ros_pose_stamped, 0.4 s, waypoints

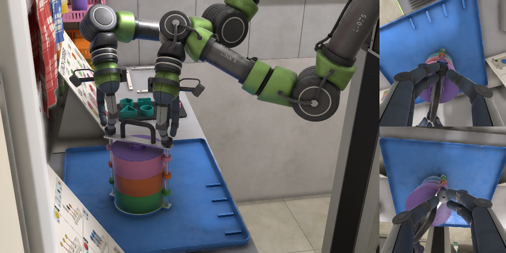R 633 -1 222, 0 0 -100, 16 -99 0, 12, tips 0 -15 145, 12 14 146, -12 14 147. L 505 76 221, 0 0 -100, 42 91 0, 12, tips 0 15 146, 12 -14 147, -12 -14 147. Base. Camera 660 1103 761, -18 -87 -45, -98 19 2
right_pose: {position: {x: 0.6334, y: -0.0007, z: 0.2215}, orientation: {x: -0.997, y: -0.079, z: 0.000, w: 0.002}}
right_gripper: {position: 0.0116}
right_thumb: {thumb_x: 0.0000, thumb_y: -0.0148, thumb_z: 0.1454}
right_index: {index_x: 0.0115, index_y: 0.0139, index_z: 0.1462}
right_middle: {middle_x: -0.0115, middle_y: 0.0137, middle_z: 0.1466}
left_pose: {position: {x: 0.5046, y: 0.0758, z: 0.2210}, orientation: {x: -0.215, y: -0.977, z: 0.002, w: 0.001}}
left_gripper: {position: 0.0118}
left_thumb: {thumb_x: 0.0000, thumb_y: 0.0149, thumb_z: 0.1457}
left_index: {index_x: 0.0115, index_y: -0.0139, index_z: 0.1467}
left_middle: {middle_x: -0.0115, middle_y: -0.0140, middle_z: 0.1470}
base: {forward: 0.0000, left: 0.0000, turn_left: 0.000}

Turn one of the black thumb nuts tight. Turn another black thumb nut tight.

right_pose: {position: {x: 0.6335, y: -0.0010, z: 0.2113}, orientation: {x: -1.000, y: -0.017, z: -0.002, w: -0.002}}
right_gripper: {position: 0.0119}
right_thumb: {thumb_x: 0.0000, thumb_y: -0.0154, thumb_z: 0.1454}
right_index: {index_x: 0.0115, index_y: 0.0140, index_z: 0.1463}
right_middle: {middle_x: -0.0115, middle_y: 0.0135, middle_z: 0.1465}
left_pose: {position: {x: 0.5055, y: 0.0751, z: 0.2107}, orientation: {x: -0.275, y: -0.961, z: 0.000, w: -0.001}}
left_gripper: {position: 0.0113}
left_thumb: {thumb_x: 0.0000, thumb_y: 0.0151, thumb_z: 0.1459}
left_index: {index_x: 0.0115, index_y: -0.0136, index_z: 0.1466}
left_middle: {middle_x: -0.0115, middle_y: -0.0145, middle_z: 0.1463}
base: {forward: -0.0002, left: 0.0001, turn_left: 0.000}
